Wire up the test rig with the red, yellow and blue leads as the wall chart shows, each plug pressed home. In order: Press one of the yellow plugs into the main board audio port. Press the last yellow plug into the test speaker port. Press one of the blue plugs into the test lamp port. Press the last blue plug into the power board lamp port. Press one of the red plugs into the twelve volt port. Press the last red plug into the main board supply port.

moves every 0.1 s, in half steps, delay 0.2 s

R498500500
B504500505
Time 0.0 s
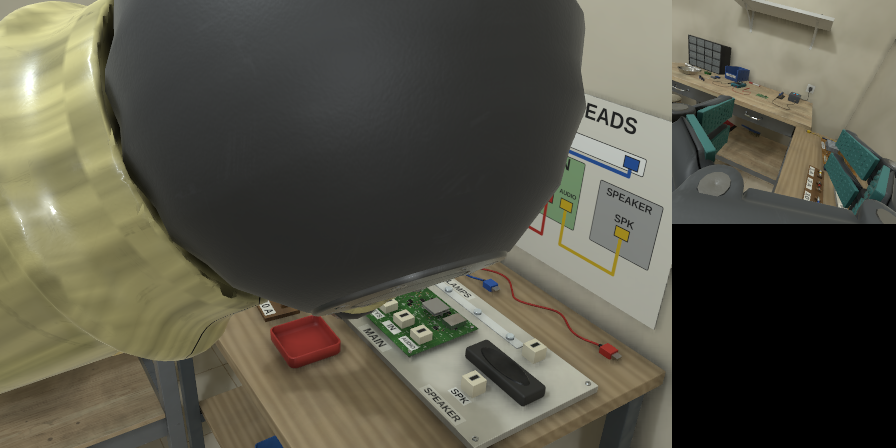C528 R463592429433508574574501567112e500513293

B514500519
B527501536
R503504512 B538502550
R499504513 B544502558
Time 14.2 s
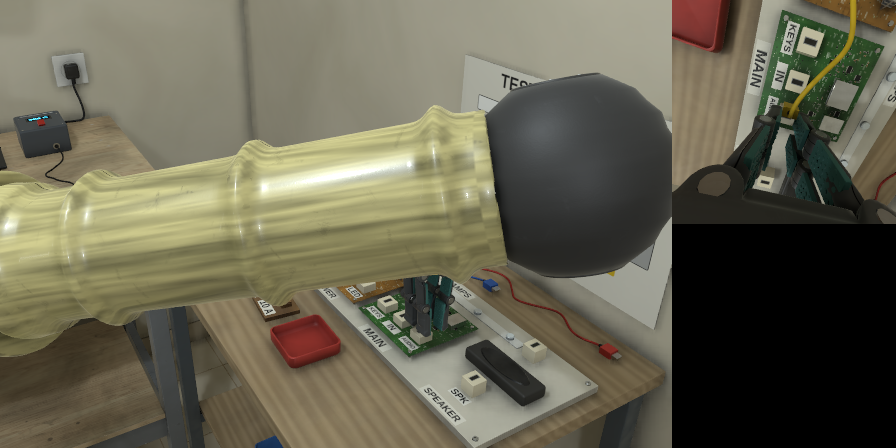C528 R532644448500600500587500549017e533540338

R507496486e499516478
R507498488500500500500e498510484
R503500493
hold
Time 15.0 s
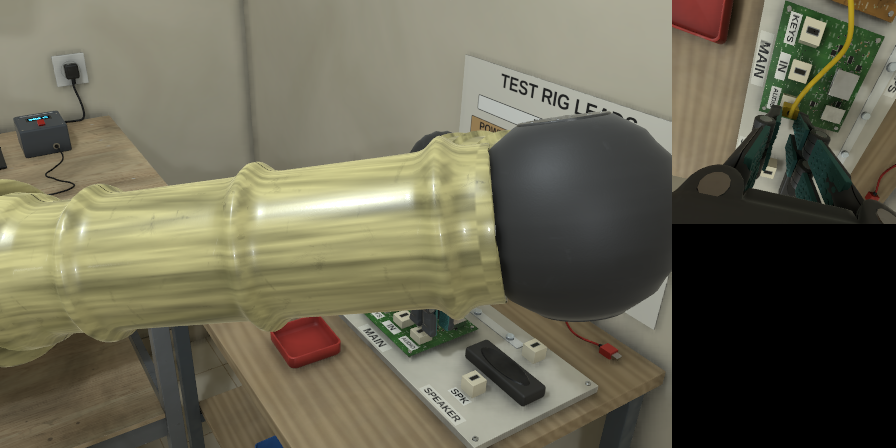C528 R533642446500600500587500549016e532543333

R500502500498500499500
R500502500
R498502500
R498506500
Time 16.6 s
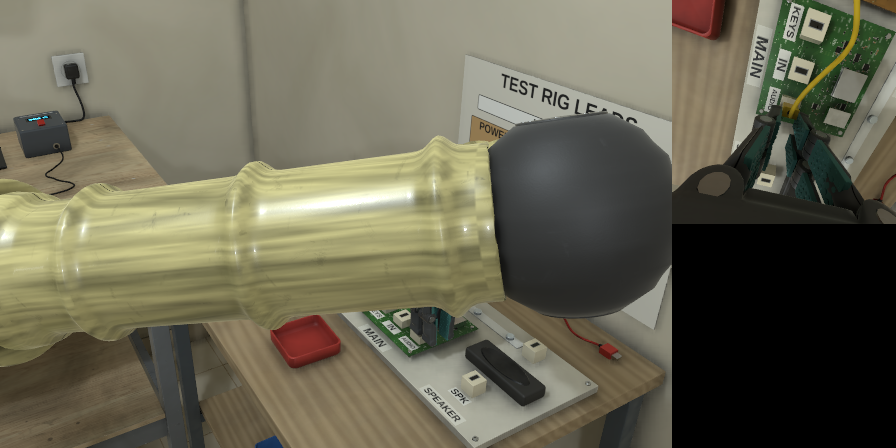C528 R533646446500600500587500549016e533544334

R500502498
R500498498
R498496500
hold
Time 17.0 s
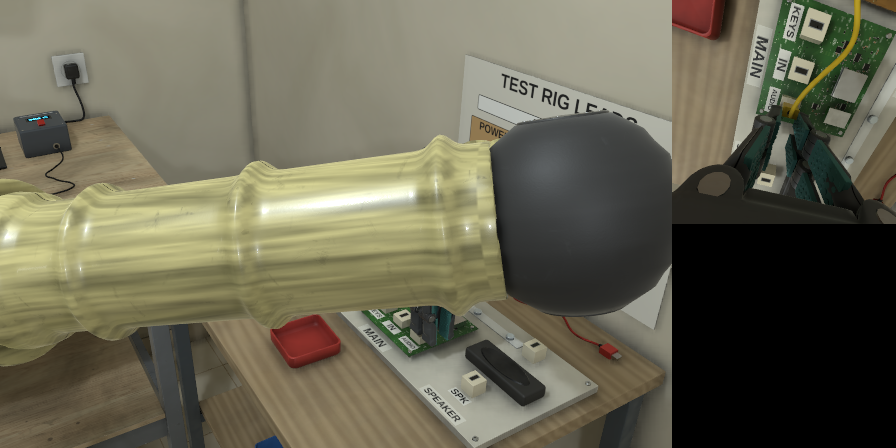C528 R533646446500600499587500549016e533544334

hold
R500498498500500500515
R500500498
hold
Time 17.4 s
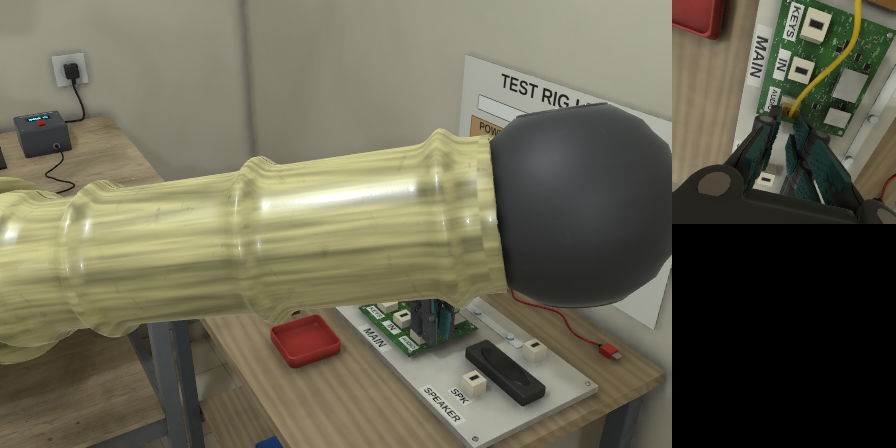C528 R533646446501600499587500549017e533543335

hold
hold
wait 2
R498478500
R498454500
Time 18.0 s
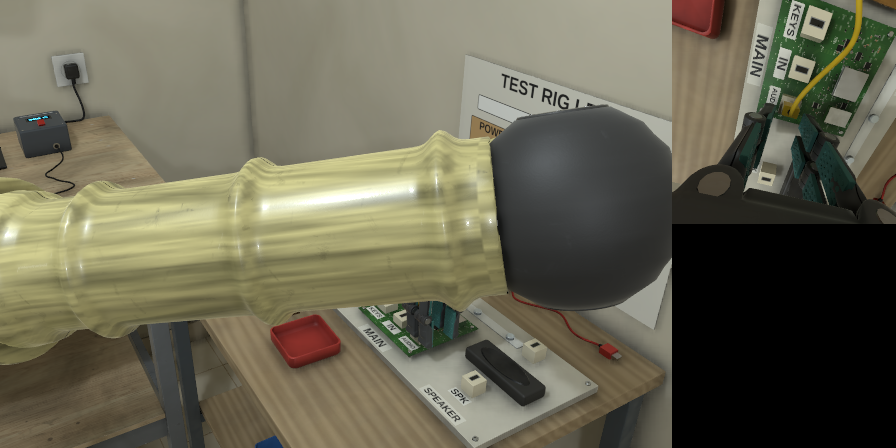C528 R534646445501600499587500549032e533543335

R497422503
R495402505501506498500
R491408523507528494500e489468490
R485426541514548491503e490460509
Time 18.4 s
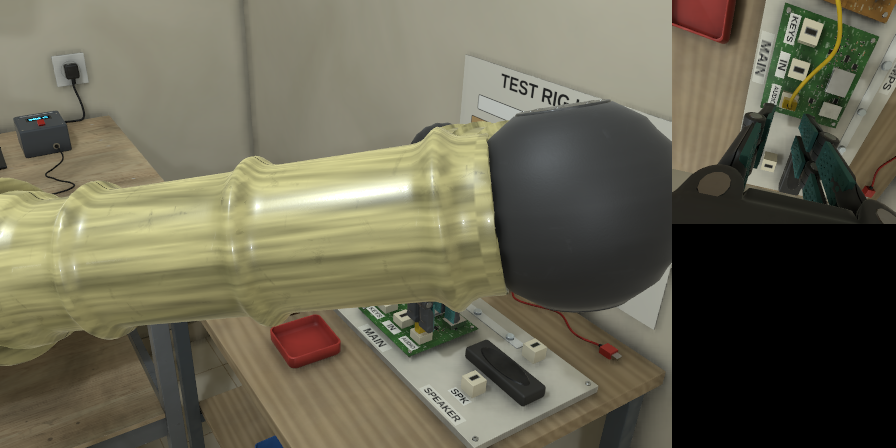C528 R533637446501600499587500549032e532541332

R483448549518558490500e490454519
R481464552522560489504e492462520
R481476552524562490500
R481482552527562494506
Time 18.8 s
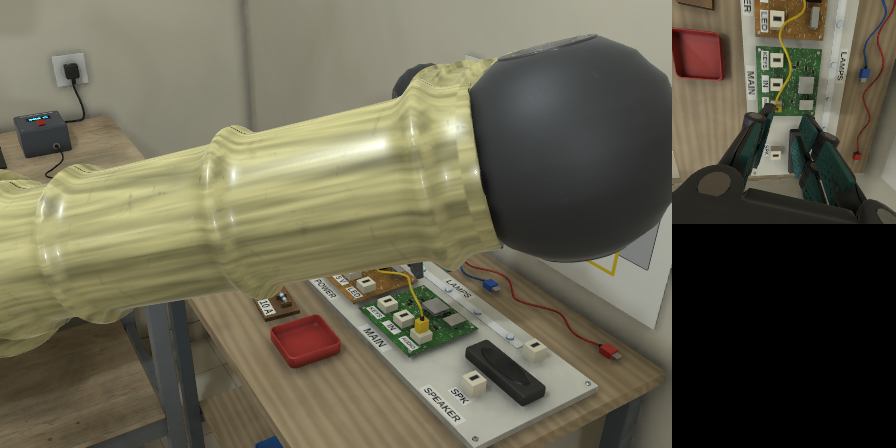C528 R531620453508599507598491519032e529532333

R482486554530560495500
R482488554531560499500
R482490554531560503500
R481492552532558505500
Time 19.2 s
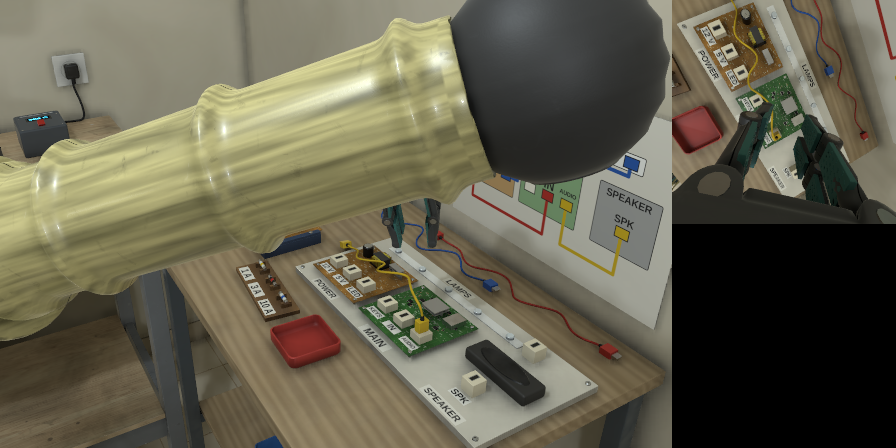C528 R527616464520596520595487470038e528524339

R479494552533558509500
R479498552534558515503
R481500552533556519500
R481502552530554524500
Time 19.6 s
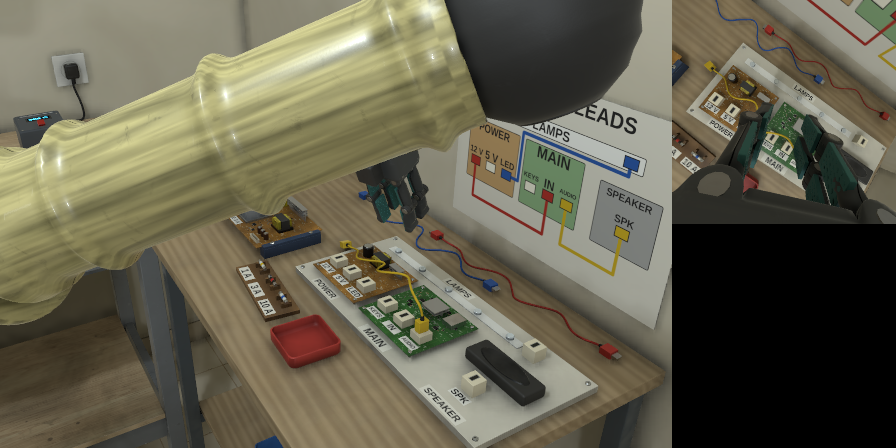C528 R523614476527591531571502430038e527519347

R481506552530552530500
R479508552528552532500
R481510550525552535500
R481512550522550540500
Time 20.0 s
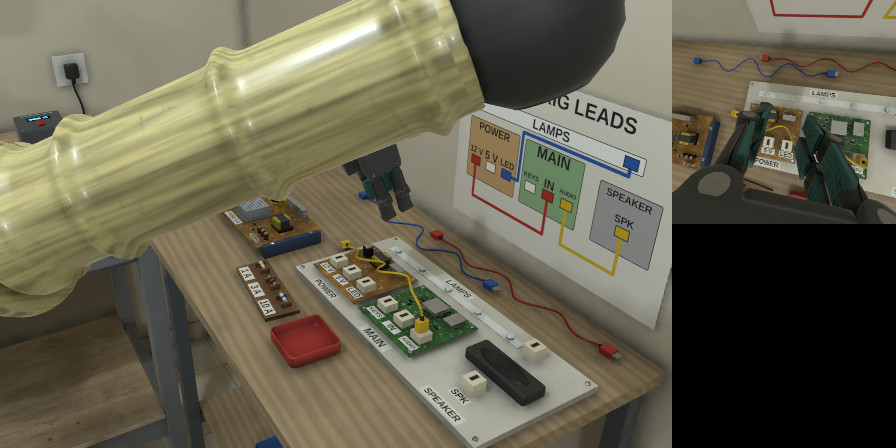C528 R519615487526588540534530411041e528520355

R480514548518548543500
R482514547516548543500
R480516548515548546500
R482518547511546547500
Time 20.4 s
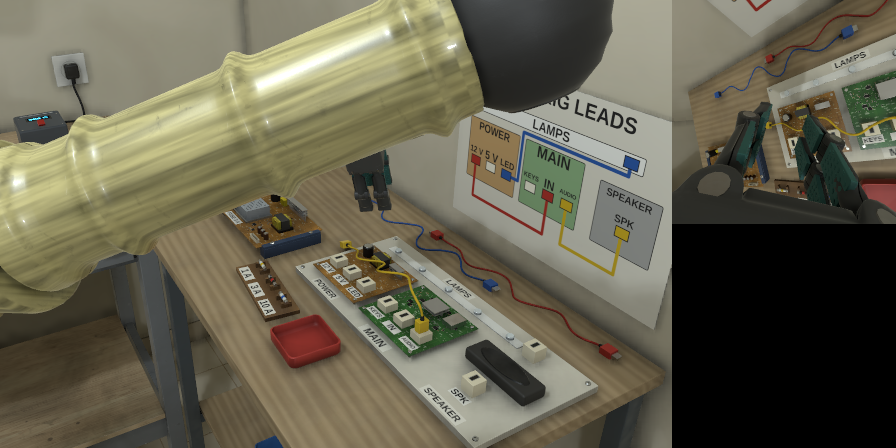C528 R515617498516588545486547413041e530523363

R482520545509546547500
R482522545507546550500
R482524545505546550500
R482528547503546549500
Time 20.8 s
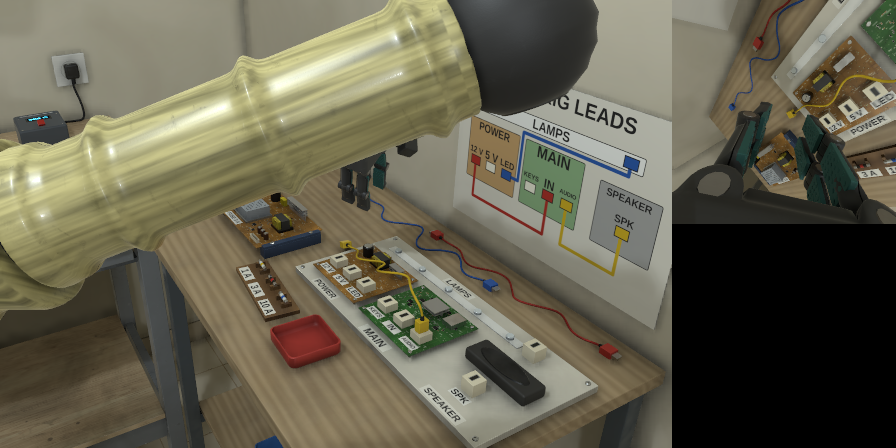C528 R511621509502588548441540430041e531527371

R480540548501544549500
R482552545498540546500
R489564531499526529500
R494568518501510512500
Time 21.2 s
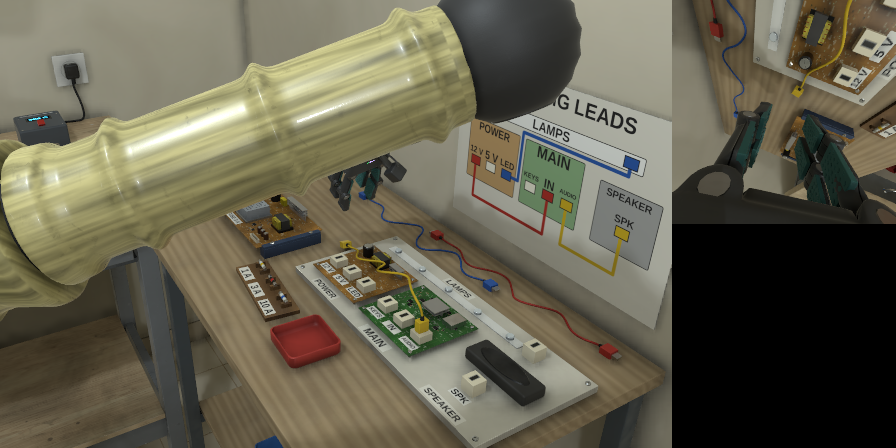C528 R507628519487585551411513457041e532532380

R497552507
R499532502
R498514500
hold
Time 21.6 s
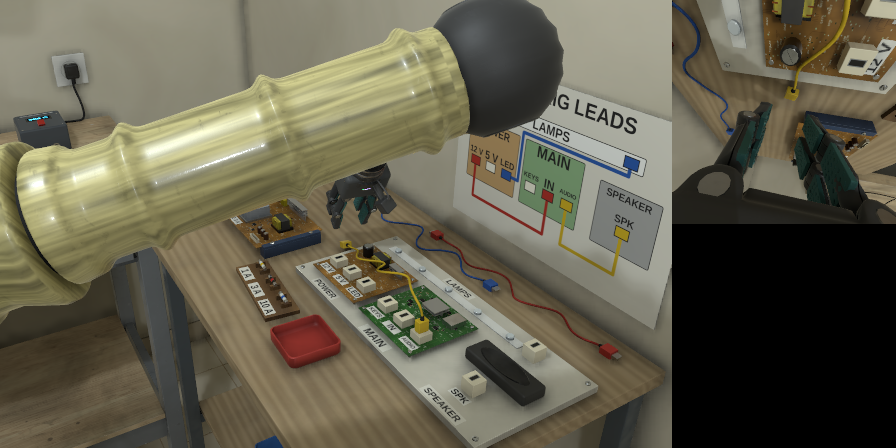C528 R505641524481583552405499468041e532538388

hold
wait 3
R500500498
hold
hold
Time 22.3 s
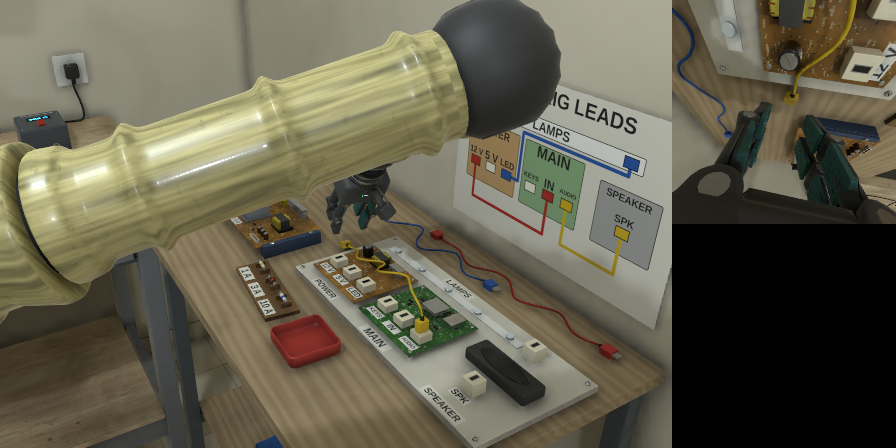C528 R505643524482583553405500468041e532538389

R498500500
hold
R498502500500500500495
R497508503500502500500
R494518508500502498491
R494524510500502498500e490492529
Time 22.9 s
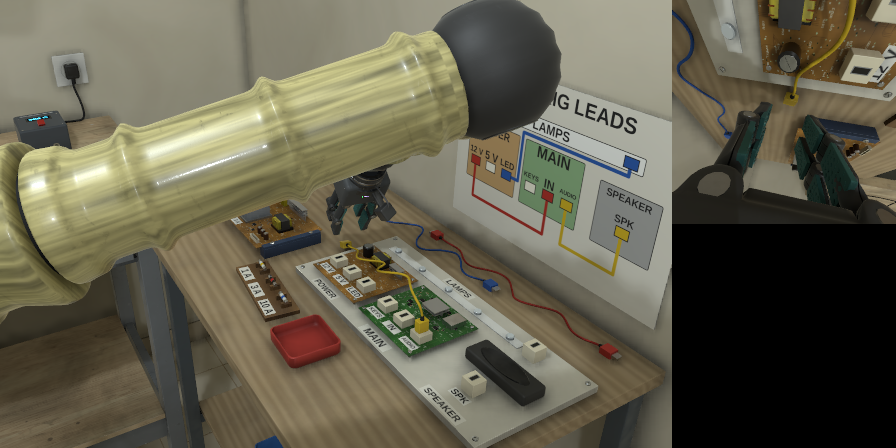C528 R505643524482583553405500468039e532538389

R494528510500502500500e486484536
R496524507500502500500
R497522505
R497516503e494496518
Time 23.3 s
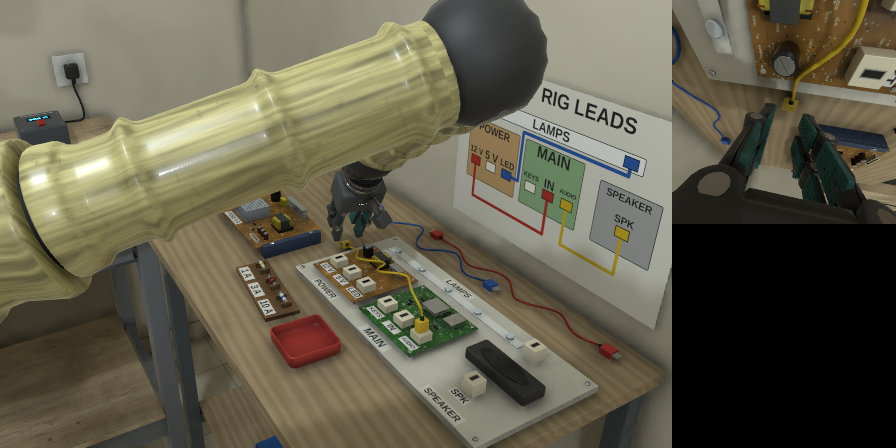C528 R504648526483583553405500469031e530536395

R499508502e491490516
R499502502
hold
hold
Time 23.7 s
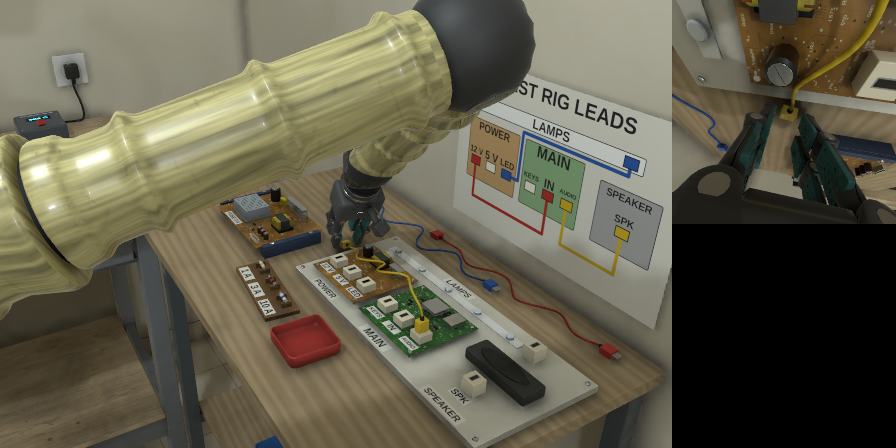C528 R504652526483583553405500470031e528535399

R500500498500500500469
hold
hold
R498498500
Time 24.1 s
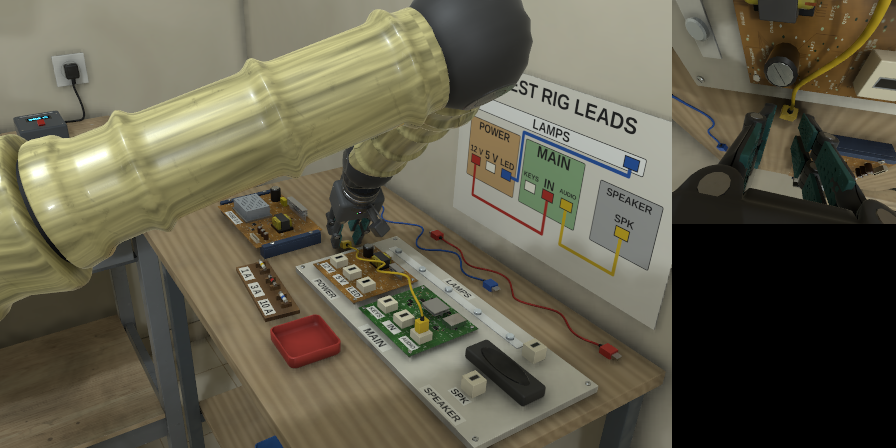C528 R504652526483583553405500469029e528535399

hold
hold
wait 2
R498480500e494478499
R500456498e485454499
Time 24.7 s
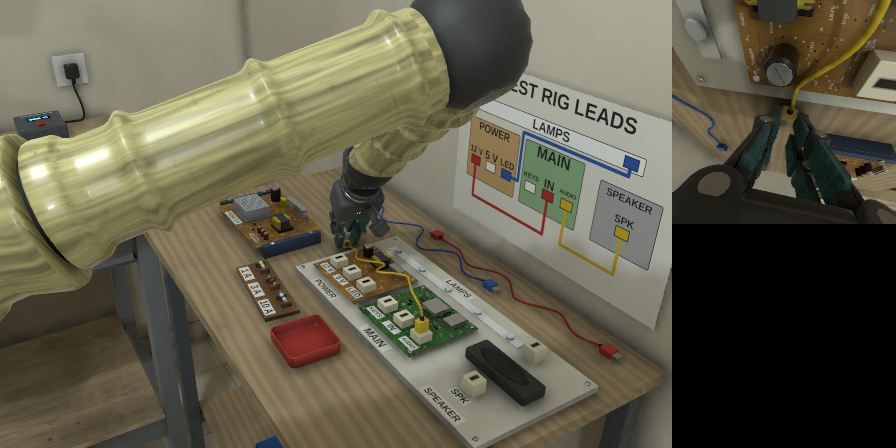C528 R504652526483583553405500469017e528535399

R498430492499496494500e472422496
R496414482501490485500e459400493
R491418463500478471500e450388487
R489436445499466459500
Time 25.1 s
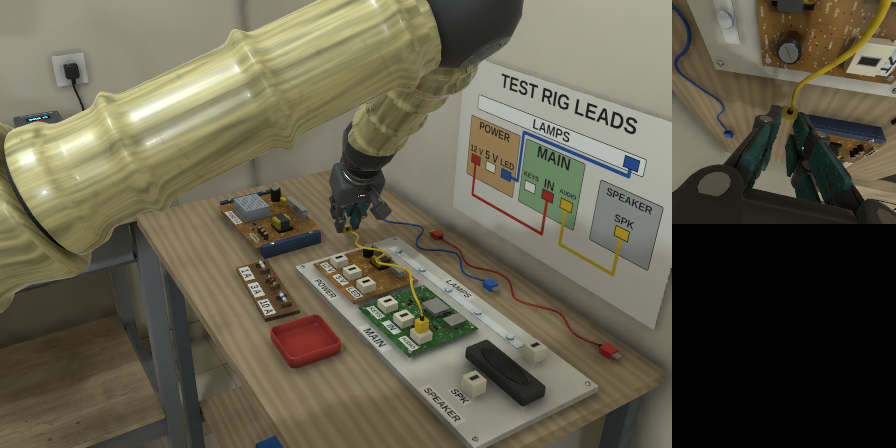C528 R504641525484583553406503467017e525525399

R487452437497462453500
R487462437497460451500
R487466437495460450500e398382520
R487470435491460451500e401400517
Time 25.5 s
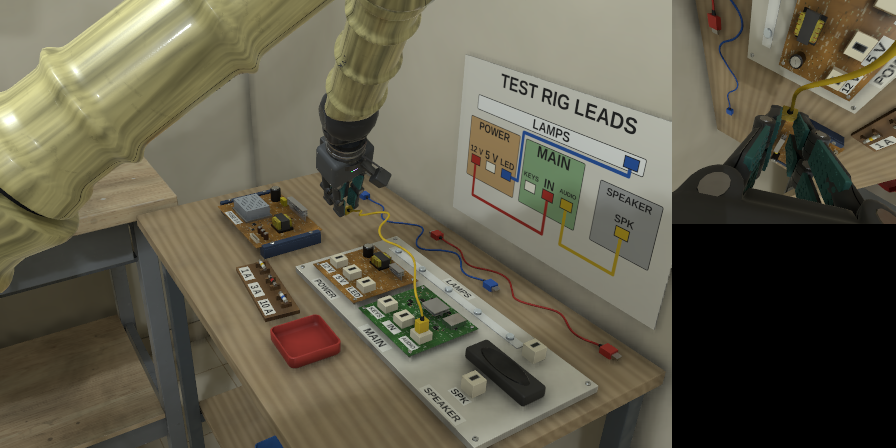C528 R501629514497586551422530445017e513501395

R487474433489458451500e459448475
R488476433487458454500e521496430
R496478431486458456500e519498430
R499480433484458457500e482472459
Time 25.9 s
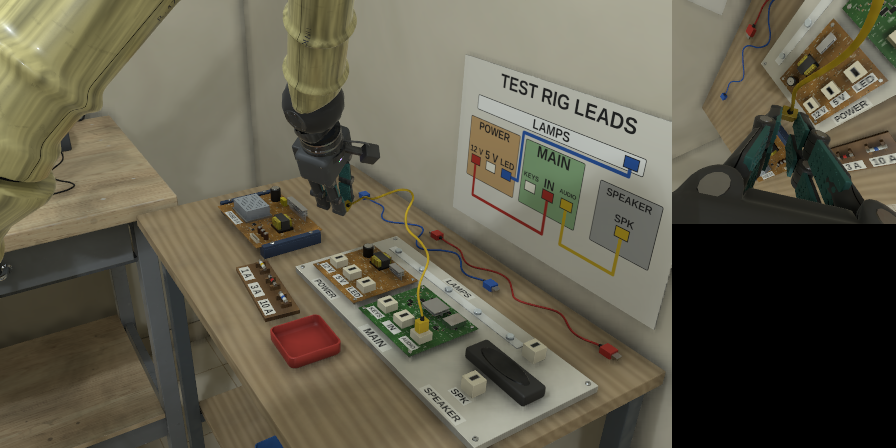C528 R498622499513587548458549423017e497481395

R495480435482456457500e454452480
R495478435478454460500e440444487
R503480432476456460500e432444491
R514484429475456463500
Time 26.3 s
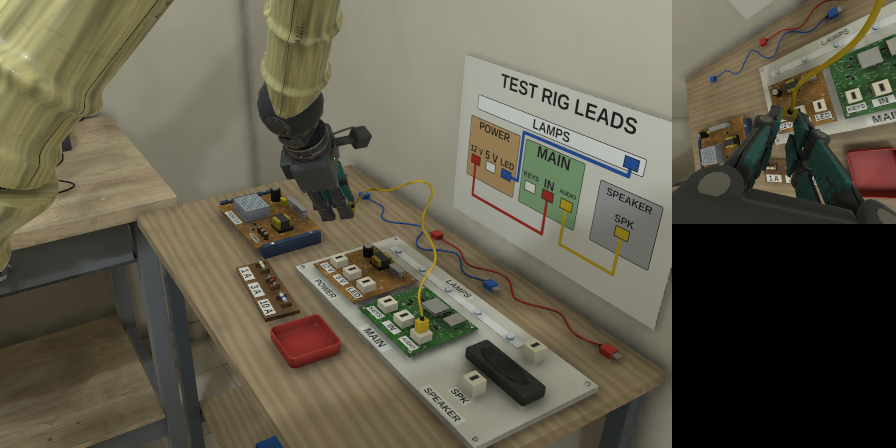C528 R499618484525586545501546411017e495477383

R524490427474454467500
R524492429472452469500
R523490429472452469500
R523490429470454470500e434462509
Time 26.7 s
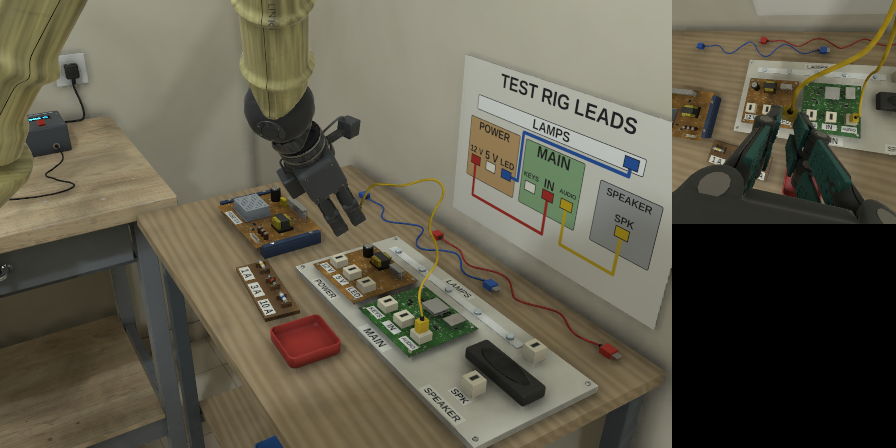C528 R502615469533585540543524413017e481465380

R528494428469454472500e434464515
R533494431469452474500e440472514
R534496433468452479500e443476519
R534496435465452481500
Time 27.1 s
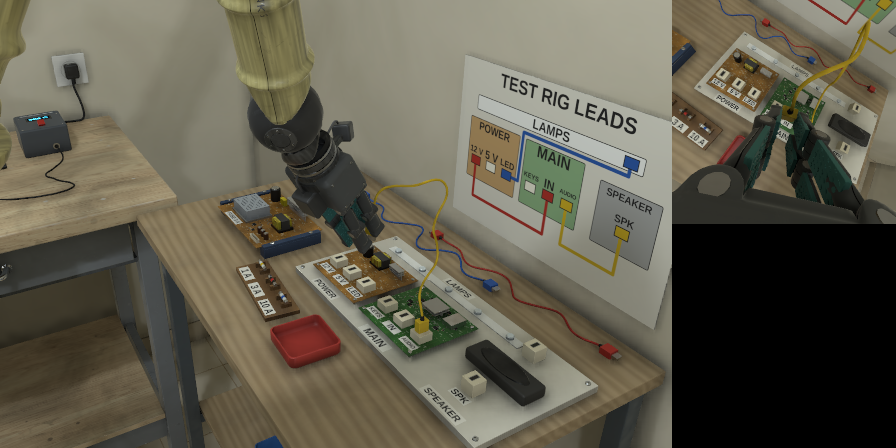C528 R508613453538585535574494433017e468458380

R540496441464450486500
R545496448465450492500
R549500456465450498500
R553502465464450504500
